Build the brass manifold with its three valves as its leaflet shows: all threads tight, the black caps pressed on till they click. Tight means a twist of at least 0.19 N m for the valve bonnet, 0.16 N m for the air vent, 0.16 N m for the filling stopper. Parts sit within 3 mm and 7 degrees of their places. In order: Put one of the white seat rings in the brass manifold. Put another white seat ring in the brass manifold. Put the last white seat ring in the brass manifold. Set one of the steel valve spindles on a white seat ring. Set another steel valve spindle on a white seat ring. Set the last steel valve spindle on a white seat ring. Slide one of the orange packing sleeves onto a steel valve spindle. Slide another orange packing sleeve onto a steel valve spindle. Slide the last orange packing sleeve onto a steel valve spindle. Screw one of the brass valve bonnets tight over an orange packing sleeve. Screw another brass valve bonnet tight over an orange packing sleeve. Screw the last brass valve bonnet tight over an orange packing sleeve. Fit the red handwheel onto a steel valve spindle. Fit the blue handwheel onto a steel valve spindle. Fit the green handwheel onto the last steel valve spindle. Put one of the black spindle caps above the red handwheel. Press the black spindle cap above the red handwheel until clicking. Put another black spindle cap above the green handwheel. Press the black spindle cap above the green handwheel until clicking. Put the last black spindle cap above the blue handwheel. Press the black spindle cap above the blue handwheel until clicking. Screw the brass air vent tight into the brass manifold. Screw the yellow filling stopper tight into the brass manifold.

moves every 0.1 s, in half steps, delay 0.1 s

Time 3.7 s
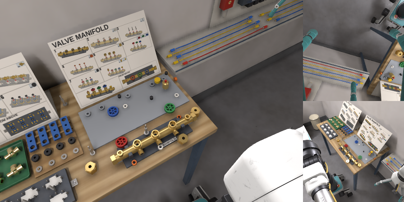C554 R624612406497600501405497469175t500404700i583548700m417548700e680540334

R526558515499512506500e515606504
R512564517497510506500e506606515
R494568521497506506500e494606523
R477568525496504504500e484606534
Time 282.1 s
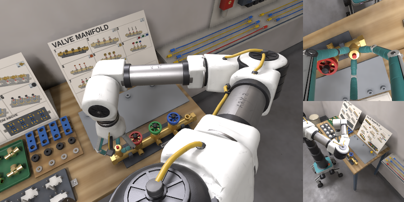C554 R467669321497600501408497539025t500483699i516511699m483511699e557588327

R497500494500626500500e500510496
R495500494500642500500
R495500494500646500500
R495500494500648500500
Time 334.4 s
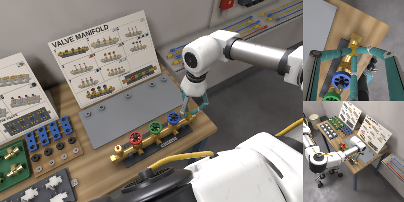C554 R531671358500600500531500405011t500489700i511506699m490507700e587568296

R498514498500644500500
R498514500500644500500t500497501
R498514500500644500500t500497500
R498514500500644500500m498495500
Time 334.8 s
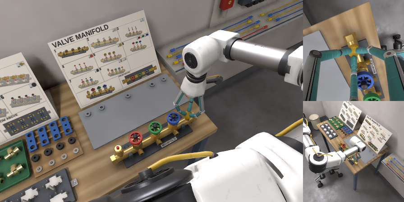C554 R531671358500600501456500410011t500488700i511506699m490507700e587568296

R498512500498644500500i499501501
R500512500498644500500
R500512500500644500500m497497501
R500512498500644500500t500499501
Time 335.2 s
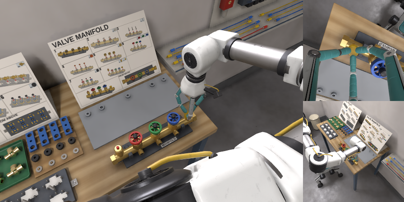C554 R530671358500600500406500467011t500487699i511505699m490504699e587568297

R500512498500642500500i498502501m497499501
R500512498500636500500t500500501m497500501
R500512498500600500500
R500512496500560500500i498503501m497501501
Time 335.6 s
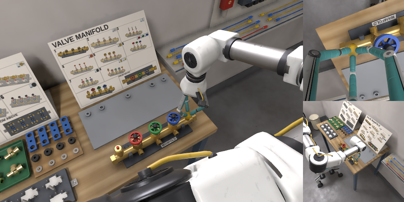C554 R531671358500600500409500542011t500487700i511505699m490504699e587568297

hold
hold
R498512498m498502501
hold
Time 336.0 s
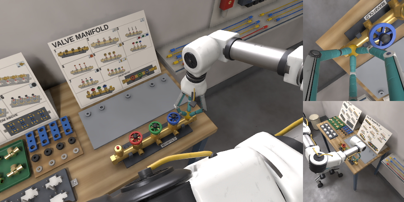C554 R531671358500600500423500563011t500488700i511506700m489504699e587568296

R498506498
R498496498t500500501m498503501
R498492498500478500500t500500501
R498492498500436500500t500499500
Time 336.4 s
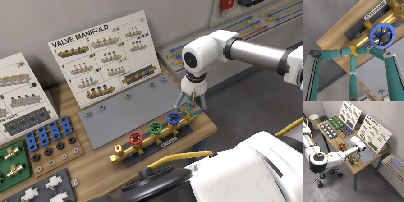C554 R531671358500600500423500563012t500488700i510507700m488506700e587568296

R498492498500396500500t500500499i500501500m500501500
R498494496500372500500i501499499m502499499
R498496496500364500500i501498499
R498496496502360500500
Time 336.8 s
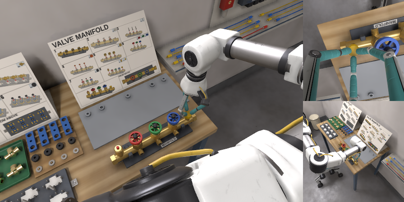C554 R531671358500600500401500515012t500488699i510507700m489507700e587568296

R498498496502360500500
R498496496502358500500
R498498496500358498500
R498498498500358498500
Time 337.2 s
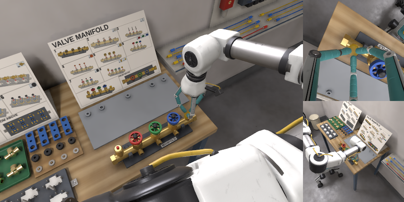C554 R531671358500600500419500441011t500488699i510506699m489506699e587567296

R498498498500360500500
R500498498500360500500
R500498496500360500500
R500498496500358500500
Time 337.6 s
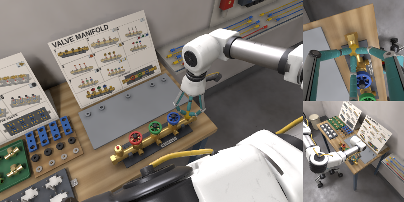C554 R531671358500600500483500401011t500488699i510506699m489506699e587568296

R498498496500358500500
R498498498500358500500
R498498498502358500500
R498498498502358500500
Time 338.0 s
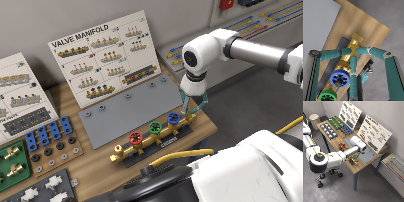C554 R531671358500600500557500418011t500488699i510506699m489506699e587568296

R500496496500358500500
R498496496500360500500
R500496496500360500500
R498498498500360500500
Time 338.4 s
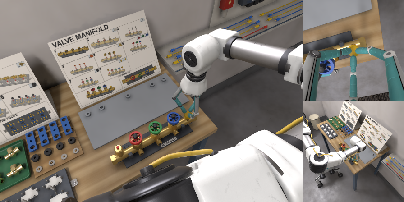C554 R531671358500600500598500482011t500488699i510506699m489506699e587568296

R498498498500358500500
R498498498500358500500
R498498498500358500500
R500498496500358500500
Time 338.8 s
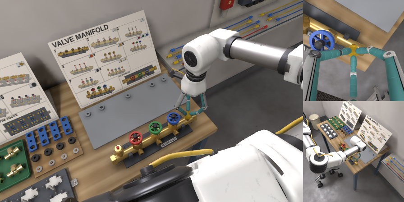C554 R531671358500600500583500556011t500488699i510506699m489506699e587568296

R498496496500358500500
R498496496500358500500
R498496498500358500500
R498498498500360500500
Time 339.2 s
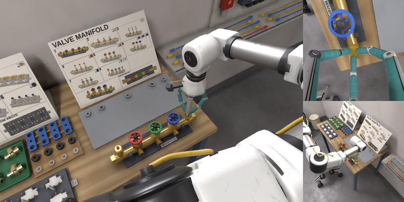C554 R531671358500600500519500598011t500488699i510506699m489506699e587568296

R500500498500382500500
R500504498500424500500
R498510498
R498514496
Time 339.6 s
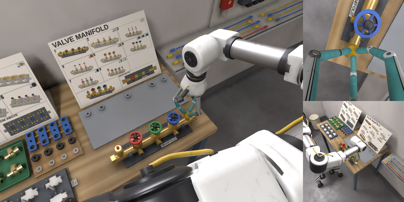C554 R531671358500600500461500592011t500488699i510506699m489506699e587568296

R498514496
hold
R498514496500500500500i501500501
hold
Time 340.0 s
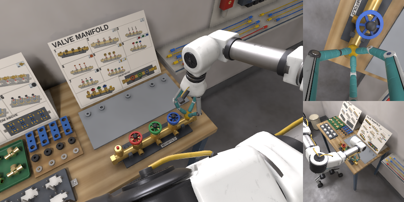C554 R531672358500600500458500591011t500488699i510506699m489506699e587568297

Rm501501501
Rt500500501
R498514496500508500500
R498514496500544500500i502500501
R498514496500584500500
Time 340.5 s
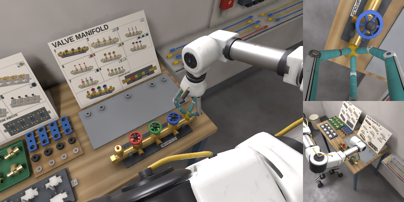C554 R531672358500600501460499592011t500488699i510506699m489506699e587568297

R498514496500618500500
R498514496500634502500m500501501
R498514496500642502500
R498514498500644502500
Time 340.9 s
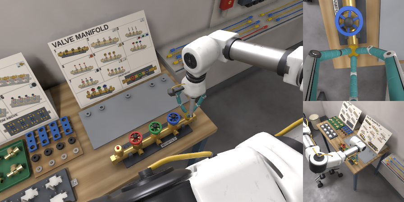C554 R531672358500600501519499598011t500488699i510506699m490506699e587568296

R496514498498644502500t500499501i501500501
R496514498498644500500
R496514498500644500500
R496514498500644500500
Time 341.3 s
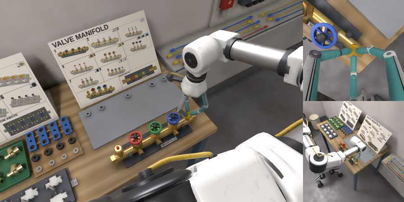C554 R531672358500600500583500556011t500488699i510506699m490506699e587568296

R496514498500644500500
R496514498500644500500t500498501
R498514498500644500500i502500501
R498514498500642500500
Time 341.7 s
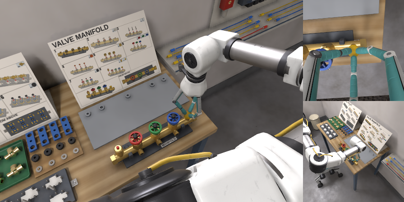C554 R531672358500600500598500482011t500489699i510507699m490507699e587569297

R498514498500642500500m499499501
R498514500500644500500t500497501
R498514500500644500500
R498514498500644500500
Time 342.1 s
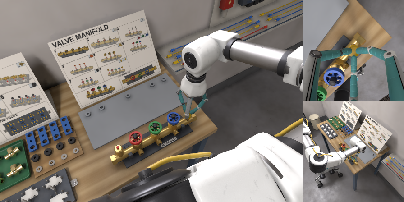C554 R531672358500600500558500418011t500489699i510507699m490507699e587569297

R498512498500644500500t500496501
R498512498500644500500i502499501
R498512500500644500500m498498501
R498512500500644500500
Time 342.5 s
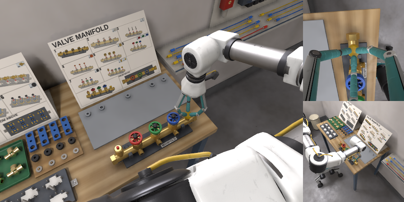C554 R531672358500600500484500401011t500488699i511506699m490507699e587569296

R500512500500644500500i501500502
R500512500500644500500
R500512500500644500500
R500512500500644500500
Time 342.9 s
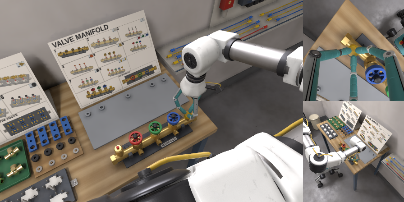C554 R530672358500600500419500441011t500488700i511505699m490506699e587569296

R500512498500644500500m497499501
R500512498500644500500i501501501
R500512498500644500500
R500512498500636500500i501502501
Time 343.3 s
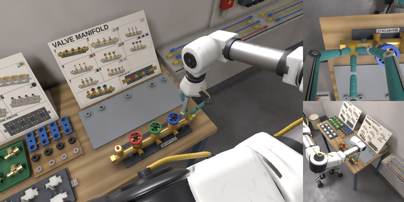C554 R530672358500600500401500515011t500487700i511505699m490505699e587569296

R500512496500600500500
R500512496500558500500m496500501
Ri501503501
R500512496
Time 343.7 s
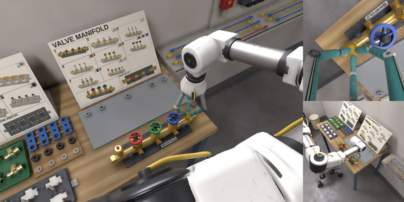C554 R530672358500600501421500561011t500487700i511505699m490505699e587569296

Rt500499501m496501501
Ri501504502m496501502
R500506496
R500494496
R500488496500478500500
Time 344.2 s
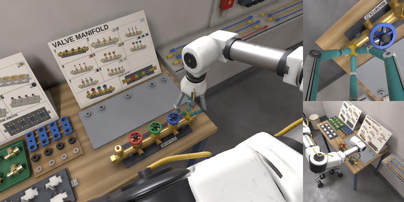C554 R531672358500600501422500563011t500488700i510505700m490506700e587569296

R498488498500434500500
R498490496500392500500t500501500i501501500m500501500
R498492496500368500500t500501499i500498498m502500498
R498496496500364500500t500497499i503500498m499502498
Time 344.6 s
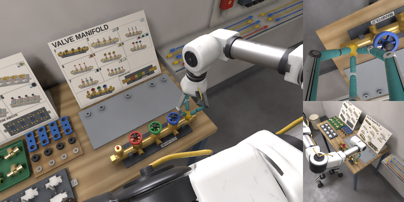C554 R531671358500600500405500531015t500487700i511509701m487507701e587567296

R498496496500372500500t500491499i508503499m493504499
R498498496500380500500t500489500i510505500m491506500
R498498498500388498500t500492500
R498498498502390498500
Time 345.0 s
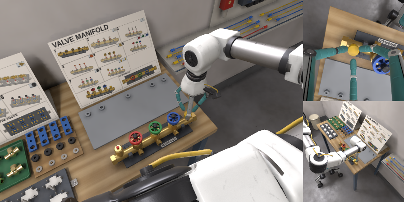C554 R531670358500600500408500462033t500477699i520511699m480511700e587567296

R498498498502390500500
R498496496500408500500
R500498496500440500500
hold
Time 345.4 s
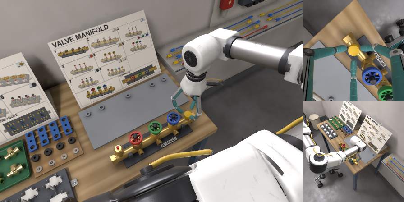C554 R531670358500600500442500419037t500475699i521512699m479512700e587567296

hold
R498504496
R498516496
R498522496t500505500i496498500m504497500
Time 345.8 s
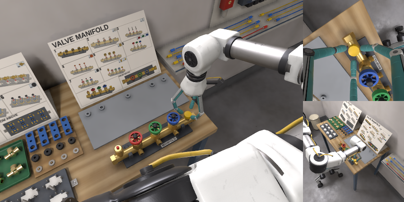C554 R531671358500600500449500414037t500475699i521512699m479512700e587567296

R498522498
R498514498t500505500i496498500m504497500
Rt500505500i496498500m504498500
Rt500505500i499500500m505498500
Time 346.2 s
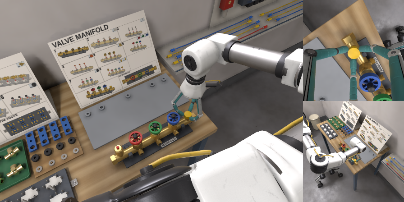C554 R531674358500600500448500414027t500480700i518510700m483510700e587570297

Rt500504499i495497498m505497498
Rt500511496i485491494m515491494
Rt500518493i475485490m524486490
Rt500517494i477487491m522488491
hold
Rm522488491
Rt500517494i477487491
R498498496500506500500i476486490m523487490
R498498496500536500500t500518494m524487490
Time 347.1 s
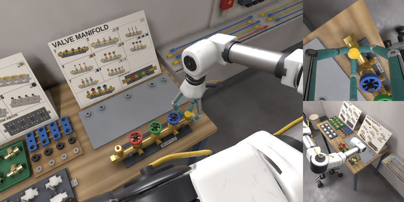C554 R531675358500600500448500414023t500483699i517510699m485509699e587570297

R498498496500572500500i475486490m524486490
R498498496500598500500t500519493m524486489
R498498496500606500500i474486489
R498498496500580500500
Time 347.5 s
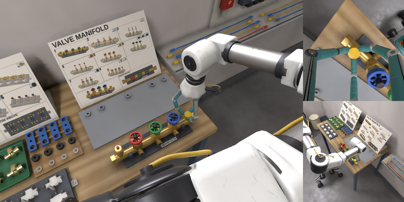C554 R531675358500600500421500439023t500483699i518507699m486510699e587570297

Ri471491489m521482490
hold
Ri469494489m518480490
hold
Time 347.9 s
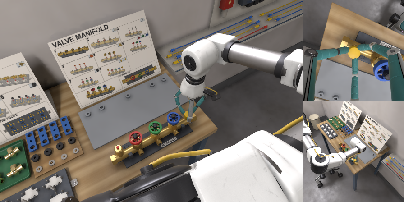C554 R531675359500600500407500462023t500483699i520506699m488512698e587570297

Ri468495489m518478490
R497498494500516500500
R497498494500542500500i468496489m517478490
R497498494500552500500
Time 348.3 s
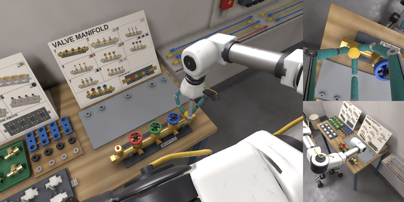C554 R531675359500600500406500466023t500482699i519506699m487511698e587570297

R497498494500542500500t501519493i467497489m517477490
hold
hold
Ri466498489m516475490
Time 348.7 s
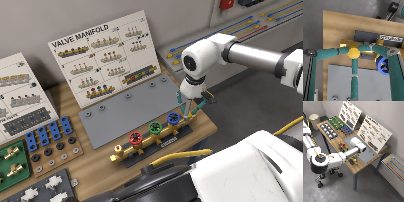C554 R531675358500600500401500486023t500482698i518507699m487511698e587570297

hold
Rt501515495i478493492m512481493
R498498496500504500500t500505499i491499498m504493498
R498498496500506500500t500499500i501500500m500501500
Rt500499500i501501500m499501500
R498494496t500499500i502502500m499500500
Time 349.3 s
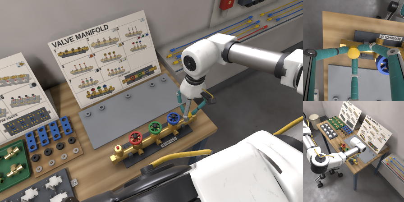C554 R531675358500600500401500488026t500481699i519506699m486512699e587570297

R498480496t500499500i502502500m498500500
R498460496t500498500i502502500m497501500
R500430498t500498499
R498406498t500498500i500501500m497501500
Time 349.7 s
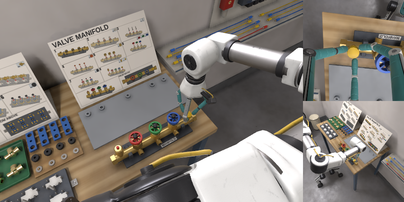C554 R531673358500600500401500489031t500478699i522509699m484513699e587569296

R500388498i500502500m497500500
R498384496t500499501i500503500m497499500
R498400496m497499500
R498422496t500499500
